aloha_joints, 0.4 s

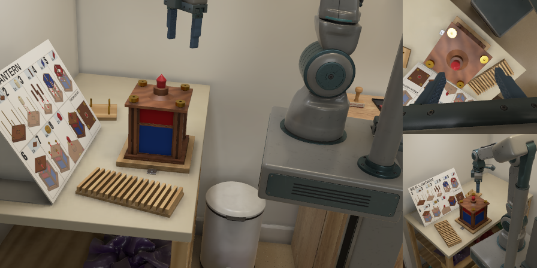R joints -7 -1 -12 121 0 60 123, 414 -26 339, 1 1 -100, -79 61 -1, 80. Torso joints 549. Base. Camera 171 1045 619, 14 -89 -44, -98 -20 8
[-0.129, -0.026, -0.203, 2.107, 0.001, 1.046, 2.153, 0.73, 0.549, 0.000, 0.000, 0.000]

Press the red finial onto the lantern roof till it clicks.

[-0.131, -0.068, -0.199, 2.127, -0.008, 1.072, 2.164, 0.73, 0.549, 0.000, 0.000, 0.000]
